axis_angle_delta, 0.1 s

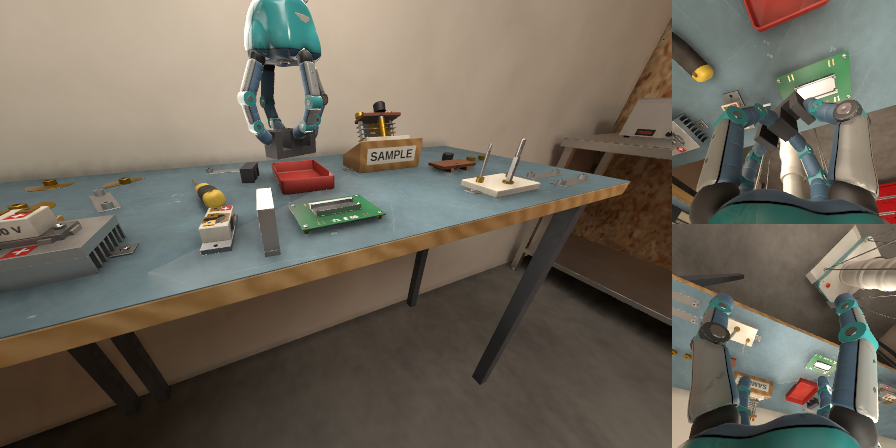R 417 -329 271, 0 0 -100, -1 100 0, 126, tips 0 -73 123, 72 0 123, 0 72 123, -72 0 123. L 486 45 125, 0 1 -100, 71 -71 0, 58, tips 0 36 122, 19 0 118, 0 -36 123, -16 0 117. Base. Head -2 28. Camera 167 -3 157, 88 -3 -47, -3 -100 0

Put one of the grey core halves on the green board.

right position: 0.1 -0.2 -0.1; rotation: -0.10 0.45 -0.89 0.5
left position: 0.5 -3.5 -2.7; rotation: -0.02 -0.01 -1.00 15.2; gripper: 4.3; thumb: 0.0 -2.6 -1.0; index: -1.6 -0.1 -0.8; middle: 0.0 3.8 -1.9; ring: 1.4 -0.1 -0.8
base: 0.0 0.0 0.0
head: -0.1 0.0
